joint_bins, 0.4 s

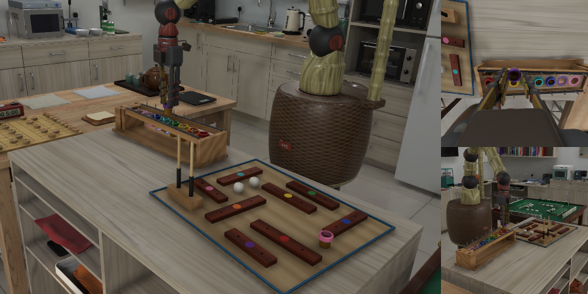R joints 20 16 31 86 0 47 -30, 586 -204 207, 0 0 -100, 16 -99 0, 32. Torso joints 266. Base. Camera 1350 944 607, -61 -70 -38, -76 64 5

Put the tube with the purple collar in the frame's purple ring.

163 140 121 113 128 138 93 0 128 128 128 128
